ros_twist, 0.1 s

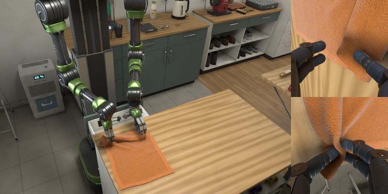R 406 -100 856, 23 0 -97, 97 -1 23, 3, tips 0 -10 145, 12 11 147, -12 10 146. L 432 92 852, 67 0 -74, -74 1 -67, 44, tips 0 31 146, 12 -30 147, -12 -30 147. Base. Camera 1314 -364 1901, -69 37 -62, 46 89 2

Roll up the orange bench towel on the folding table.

right_twist: {linear: {x: 0.035, y: 0.006, z: -0.028}, angular: {x: 0.00, y: 0.10, z: 0.00}}
right_gripper: {position: 0.002}
right_thumb: {thumb_x: 0.000, thumb_y: 0.000, thumb_z: 0.000}
right_index: {index_x: 0.000, index_y: 0.000, index_z: 0.000}
right_middle: {middle_x: 0.000, middle_y: 0.000, middle_z: 0.000}
left_twist: {linear: {x: 0.000, y: 0.000, z: 0.000}, angular: {x: 0.00, y: 0.00, z: 0.00}}
left_gripper: {position: 0.044}
left_thumb: {thumb_x: 0.000, thumb_y: 0.000, thumb_z: 0.000}
left_index: {index_x: 0.000, index_y: 0.000, index_z: 0.000}
left_middle: {middle_x: 0.000, middle_y: 0.000, middle_z: 0.000}
cmd_vel: {linear: {x: 0.000, y: 0.000}, angular: {z: 0.00}}
